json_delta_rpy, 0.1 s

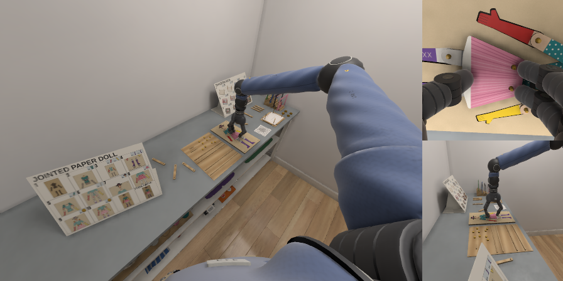R 881 -390 33, -1 -1 -100, 87 49 -1, 48, tips 0 -33 177, 15 37 180, -15 37 179. Base. Camera 138 -25 733, 70 -16 -69, -22 -97 0

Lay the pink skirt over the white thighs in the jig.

{"arm": {"grip": 0.32, "thumb": {"thumb_x": 0.0, "thumb_y": -2.5, "thumb_z": 0.5}, "index": {"index_x": 0.0, "index_y": 2.5, "index_z": 0.5}, "middle": {"middle_x": 0.0, "middle_y": 2.5, "middle_z": 0.5}}}
